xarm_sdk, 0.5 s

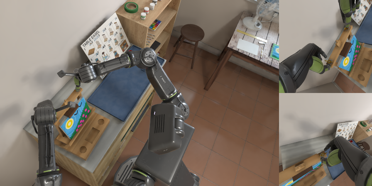R 547 -52 372, 13 25 -96, 69 -72 -10, 15, tips 14 26 124, 15 68 125, 7 44 74, -10 40 66, -22 39 59. L 531 136 371, 0 0 -100, -87 50 0, 14, tips 15 -26 124, 15 -68 125, 7 -43 74, -10 -40 66, -22 -39 60. Base. Camera 49 358 1276, 19 -51 -84, -87 -49 10
right.set_servo_cartesian([546.7, -52.3, 371.9, -174.1, -15.3, 42.1])
right.set_gripper_position(129)
right.move_thumb(14.3, 26.1, 124.4)
right.move_index(15.1, 67.8, 125.0)
right.move_middle(6.7, 43.6, 73.9)
right.move_ring(-9.9, 40.0, 65.9)
right.move_little(-21.6, 39.1, 59.5)
left.set_servo_cartesian([531.4, 136.0, 371.2, 179.9, 0.1, -120.0])
left.set_gripper_position(128)
left.move_thumb(14.9, -25.9, 124.2)
left.move_index(15.0, -67.6, 125.3)
left.move_middle(6.7, -43.0, 73.5)
left.move_ring(-9.7, -40.4, 65.6)
left.move_little(-21.6, -39.2, 59.6)
base.move(0.0, 0.0, 0.0)

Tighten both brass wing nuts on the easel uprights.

right.set_servo_cartesian([547.2, -53.6, 370.4, -179.7, -19.1, 43.4])
right.set_gripper_position(128)
right.move_thumb(14.5, 26.2, 124.4)
right.move_index(15.4, 67.3, 125.0)
right.move_middle(6.6, 43.8, 74.0)
right.move_ring(-10.0, 40.0, 65.4)
right.move_little(-21.4, 39.1, 59.5)
left.set_servo_cartesian([533.4, 136.4, 371.2, 182.3, -0.6, -120.0])
left.set_gripper_position(129)
left.move_thumb(14.6, -26.1, 124.5)
left.move_index(14.8, -67.3, 125.2)
left.move_middle(6.6, -43.1, 73.7)
left.move_ring(-9.8, -40.4, 65.4)
left.move_little(-21.4, -39.3, 59.6)
base.move(0.0, -0.1, 0.0)
